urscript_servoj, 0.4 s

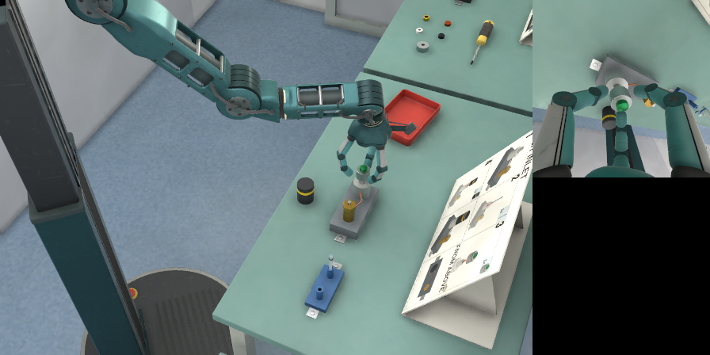R joints 16 35 55 25 -77 116, 560 -116 112, -15 -15 -98, -69 -70 22, 45, tips 0 -31 153, 26 15 152, -27 16 152. Torso joints 834. Base. Camera 85 -1066 1272, 16 65 -75, 95 -30 -5
servoj([0.2722, 0.6061, 0.9644, 0.4280, -1.3463, 2.0290])
rq_move(178)
set_thumb([0.000, -0.031, 0.153])
set_index([0.026, 0.015, 0.152])
set_middle([-0.027, 0.016, 0.152])
set_torso([0.834])
set_base([0.000, 0.000, 0.0000])

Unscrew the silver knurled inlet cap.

servoj([0.2480, 0.5613, 1.0455, 0.1375, -1.1364, 2.8454])
set_base([0.000, 0.000, -0.0001])
